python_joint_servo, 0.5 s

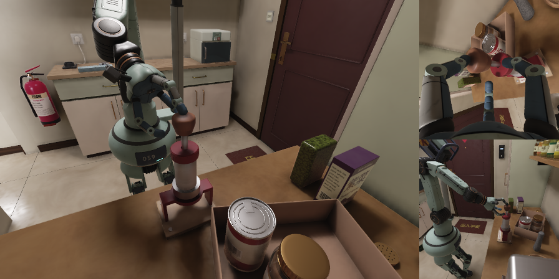R joints 17 -11 127 80 31 81, 483 -16 274, 79 28 -55, -52 -19 -83, 61, tips 0 -45 148, 30 18 147, -31 17 146. Torso joints 292. Camera 842 -136 474, -72 42 -55, 49 87 3
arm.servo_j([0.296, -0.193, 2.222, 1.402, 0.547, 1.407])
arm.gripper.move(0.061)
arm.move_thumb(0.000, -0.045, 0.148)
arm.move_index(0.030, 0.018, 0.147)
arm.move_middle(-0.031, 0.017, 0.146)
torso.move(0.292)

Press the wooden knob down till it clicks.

arm.servo_j([0.281, -0.177, 2.204, 1.345, 0.532, 1.464])
arm.gripper.move(0.044)
arm.move_thumb(0.000, -0.017, 0.142)
arm.move_index(0.032, 0.019, 0.147)
arm.move_middle(-0.032, 0.018, 0.146)
